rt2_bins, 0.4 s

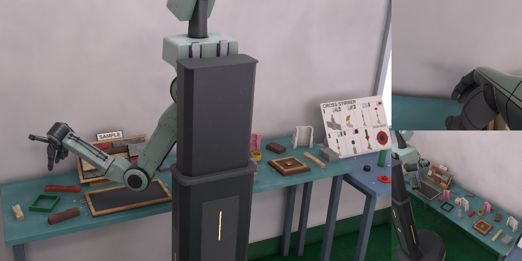R 546 429 907, 21 23 -95, 91 -40 11, 40, tips 20 27 149, 31 85 150, 8 85 150, -13 48 80. Base. Camera -1269 573 1802, 84 -37 -39, -40 -92 2

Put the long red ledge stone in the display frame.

0 92 115 100 94 160 120 168 128 128 128 128 128 128 128 128 128 128 128 128 128 128 128
